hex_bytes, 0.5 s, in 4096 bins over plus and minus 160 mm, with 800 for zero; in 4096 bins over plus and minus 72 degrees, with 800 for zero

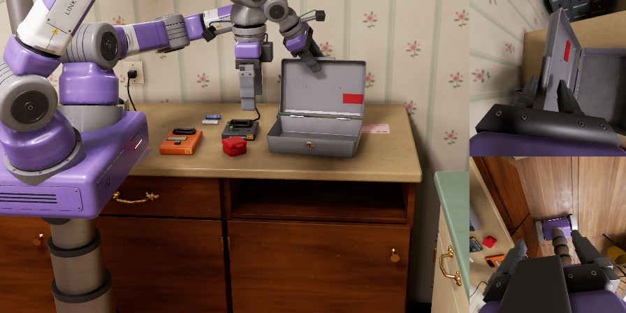R 16 418 1282, 0 100 0, -16 0 -99, 94. L 216 496 1820, 54 80 26, -25 45 -86, 41. Camera 1567, -2 40 92, 100 5 0

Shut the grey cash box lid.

801801800800800800000900D0464099E7FC8C29A0
